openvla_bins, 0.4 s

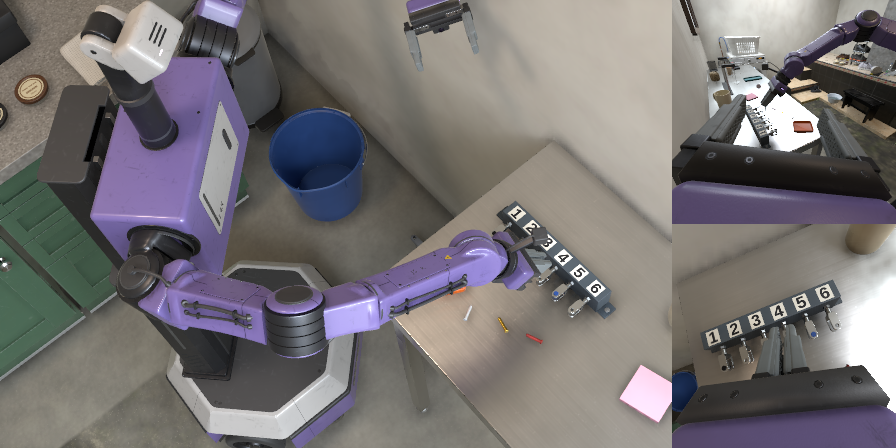R 370 70 1730, 68 7 73, 43 77 -47, 8. L 201 -311 1736, 17 89 -41, -94 27 21, 94. Camera 2558, -14 -46 -88

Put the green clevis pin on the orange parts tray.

82 124 139 134 140 121 18 128 128 128 128 128 128 255
